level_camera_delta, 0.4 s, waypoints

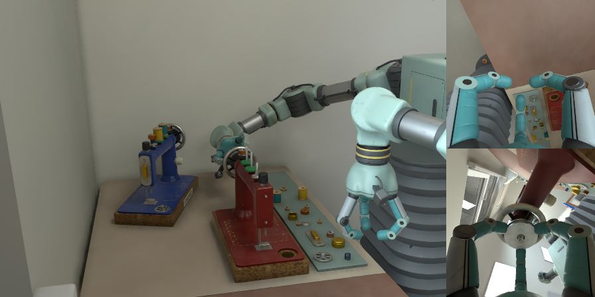R 29 433 1325, 17 0 -99, 99 -4 17, 46, tips 0 -31 136, 27 16 134, -26 16 133. L 259 433 845, 0 100 0, -91 0 -40, 33, tips 0 24 133, 21 -12 132, -21 -12 132. Base. Camera 600, -1 29 96, 100 3 0

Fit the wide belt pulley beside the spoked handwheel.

R501500497500500500486t500502499i497498499m502498500 L500500500500500500501t500500500i500500500m500500500 B500500500
